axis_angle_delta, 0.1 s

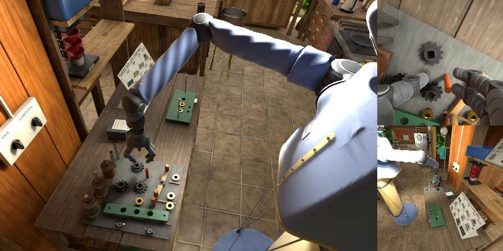R 763 -50 128, -2 1 -100, -86 -51 1, 40, tips 0 -32 177, 15 31 178, -15 31 178. Base. Camera 396 560 1116, 16 -67 -73, -95 -31 7

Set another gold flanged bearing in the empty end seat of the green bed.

position: -2.0 5.1 0.4; rotation: 0.01 0.01 1.00 4.5; gripper: 4.0; thumb: 0.0 0.0 0.0; index: 0.0 0.0 0.0; middle: 0.0 0.0 0.0
